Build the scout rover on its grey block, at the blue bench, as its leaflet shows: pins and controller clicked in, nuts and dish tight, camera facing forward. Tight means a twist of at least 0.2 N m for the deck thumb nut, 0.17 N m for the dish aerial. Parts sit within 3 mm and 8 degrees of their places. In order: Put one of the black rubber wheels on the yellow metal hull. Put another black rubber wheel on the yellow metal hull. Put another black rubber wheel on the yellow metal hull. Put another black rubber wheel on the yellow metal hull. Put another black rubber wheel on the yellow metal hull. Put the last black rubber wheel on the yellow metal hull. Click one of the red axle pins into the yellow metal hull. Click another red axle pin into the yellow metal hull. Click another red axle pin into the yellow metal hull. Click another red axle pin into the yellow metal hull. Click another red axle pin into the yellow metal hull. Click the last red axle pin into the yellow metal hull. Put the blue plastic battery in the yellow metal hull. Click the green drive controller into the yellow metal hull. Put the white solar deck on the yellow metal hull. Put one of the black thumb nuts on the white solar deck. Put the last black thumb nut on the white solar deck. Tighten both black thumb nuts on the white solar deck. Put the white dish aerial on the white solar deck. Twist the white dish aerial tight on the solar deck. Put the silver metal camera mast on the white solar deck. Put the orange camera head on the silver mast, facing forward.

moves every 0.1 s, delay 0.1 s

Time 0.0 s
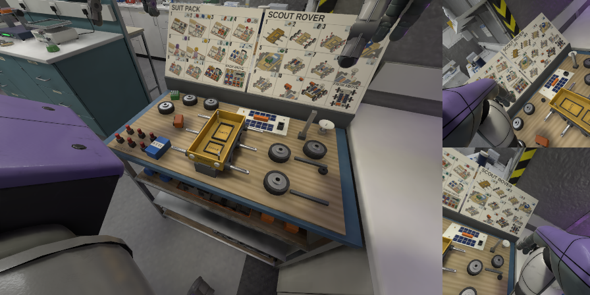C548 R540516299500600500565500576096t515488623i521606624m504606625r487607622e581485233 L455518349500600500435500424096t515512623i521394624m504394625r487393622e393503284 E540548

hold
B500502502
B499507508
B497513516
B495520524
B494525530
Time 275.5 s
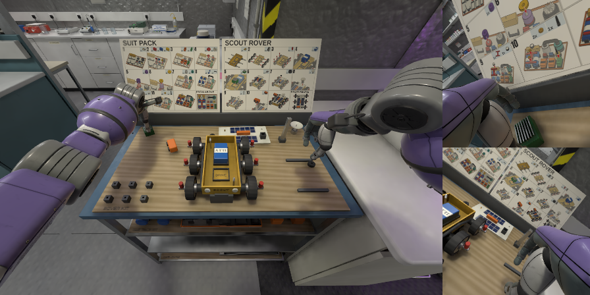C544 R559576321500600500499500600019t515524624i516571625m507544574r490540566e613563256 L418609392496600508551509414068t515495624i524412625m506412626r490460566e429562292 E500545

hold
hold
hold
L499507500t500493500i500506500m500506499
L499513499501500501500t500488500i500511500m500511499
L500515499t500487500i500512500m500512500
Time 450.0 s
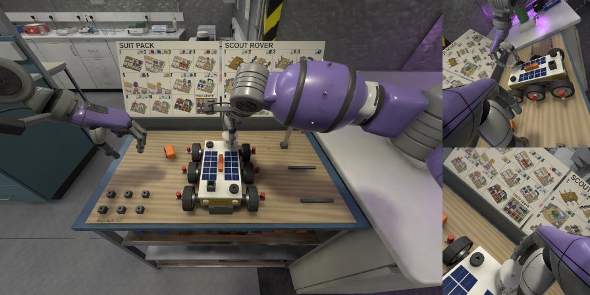C544 R508586347501600501495500600046t515515624i524575625m507575626r490543556e581537293 L441577320500600500413500451040t515481624i524426626m506426625r490460566e380545250 E500545

R499501499500546500500e460501513
R499501499500546499500
R499501499500543499500e459494509
R499500499500528499500t503513499m499493498
R499500499
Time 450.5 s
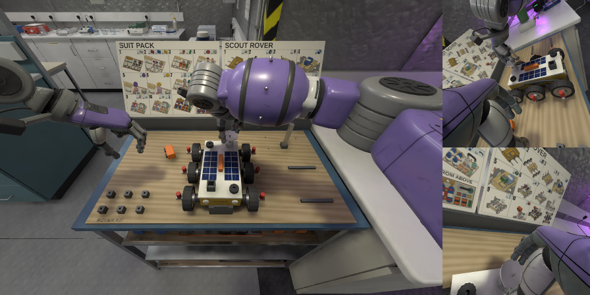C544 R508586347501600501568499573046t514515624i524575625m507576626r490543556e562537299 L441577320500600500413500451040t515481624i524426626m506426625r490460566e380545250 E500545

hold
hold
R499501499499500501500t502509499i499495499m500494498e501494500
R499501500499499502500t500503500i500498500m500498500e503491500
R499501500499494501500t500499500i500501500m500501500e506490499
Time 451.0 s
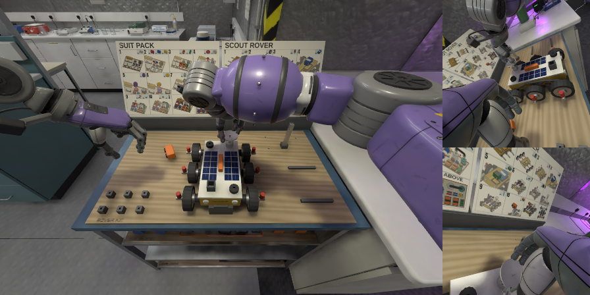C544 R508586347500600500571500571046t515515624i524576625m506577625r490543556e559535300 L441577320500600500413500451040t515481624i524426626m506426625r490460566e380545250 E500545

R500501500500487500500t500498500
R500501500500471500500t500498500i500502500m500502500
R500501500499458500500t500497500i500502500m500502500
R500499499500451501500t500495500i500506500m500506500r500499502
R501499500500449501500t500493500i500509500m500509500r500499505
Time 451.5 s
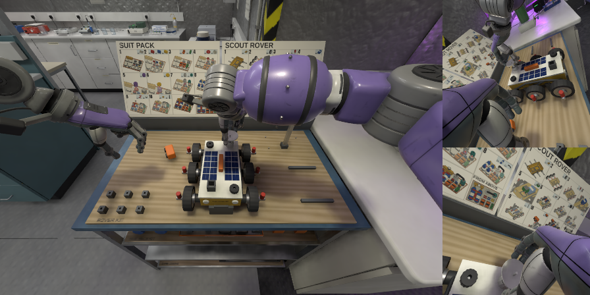C544 R508586347500600499539501592051t515513624i524578625m506579626r490543556e569532298 L441577320500600500413500451040t515481624i524426626m506426625r490460566e380545250 E500545

R501500500500449500500r500497506
R500500500500450501500r500498506e530501486
R500500500500451501500r500499505
R501499501500453501500
R501500501500455501500r500500502
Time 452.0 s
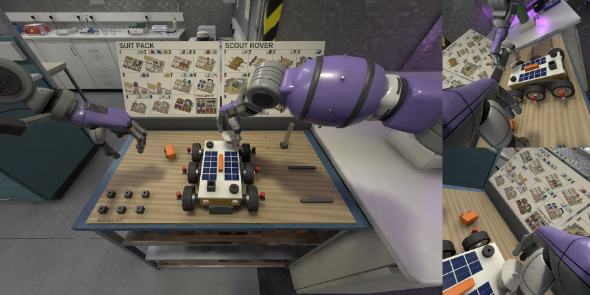C544 R508586347501600500442501582067t514506624i524587625m506588626r490540564e586534291 L441577320500600500413500451040t515481624i524426626m506426625r490460566e380545250 E500545

R501499501500456501500m501500500
R500499501499456501500r500500501
R500500501499454500500
R500501500500451500500
R499501500500451500500
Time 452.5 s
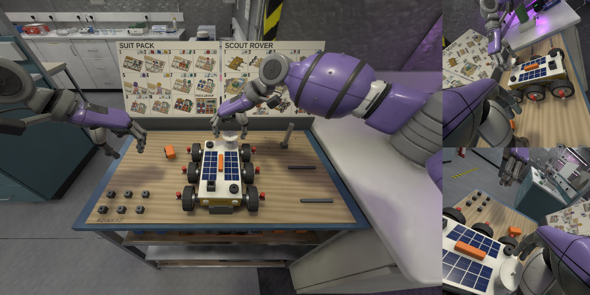C544 R508586347501600499402501521067t514506624i524587625m507588626r490540566e583540292 L441577320500600500413500451040t515481624i524426626m506426625r490460566e380545250 E500545

R496500494500460500500e464499513
R489500483500478500500
R485500477
R483500478t501503500
R480500484t501508501
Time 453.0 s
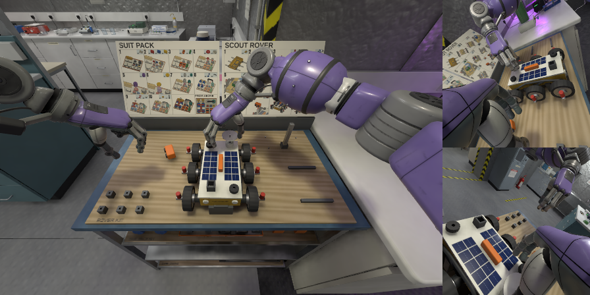C544 R504586340500600500406500466074t516499624i524587625m507588626r490540566e572541297 L441577320500600500413500451040t515481624i524426626m506426625r490460566e380545250 E500545

R476500493t498511501
R475500503t496511500
R479501512t492510500
R486501520t489505499
R494501524t490500500
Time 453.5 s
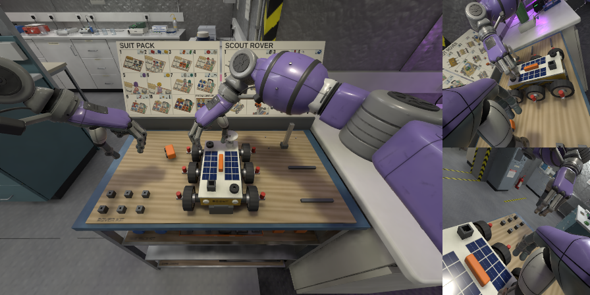C544 R493586340500600499406500466060t519513624i524587625m507588626r490540566e566542298 L441577320500600500413500451040t515481624i524426626m506426625r490460566e380545251 E500545

R503501523t493496500
R511500519t496494500
R518500514t499493500
R522500506t502493500e510497500
R523500498t504492500e522497498
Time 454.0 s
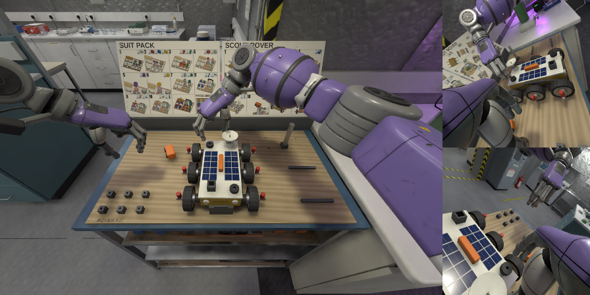C544 R496586349500600500406500466061t508512624i524587625m507588626r490540566e557541300 L441577320500600500413500451040t515481624i524426626m506426625r490460566e380545250 E500545

R520500489t507493500
R514500482t509496500
R506500477t509499501
R497499476t509503501
R488499479t506505501
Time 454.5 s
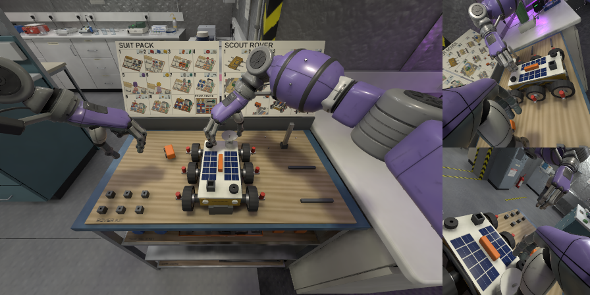C544 R504586342501600500406501466073t515499624i524587625m507588626r490540566e570541297 L441576320500600500413500451040t515481624i524426626m506426625r490460566e380545250 E500545

R481500485t503508501
R477500493t500509500
R476500502t497510500
R479500512t494508500
R485501519t492505500
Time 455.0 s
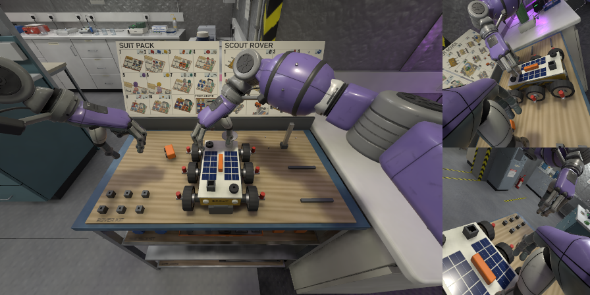C544 R495586338501600500406500467065t525508624i524587625m507588626r490540566e568542298 L441576320500600500413500451040t515481624i524426626m506426625r490460566e380545251 E500545

R494501524t490500500
R503500523t491497500
R512501520t492493500
R519500514t494490500e498494501
R523500507t498489500
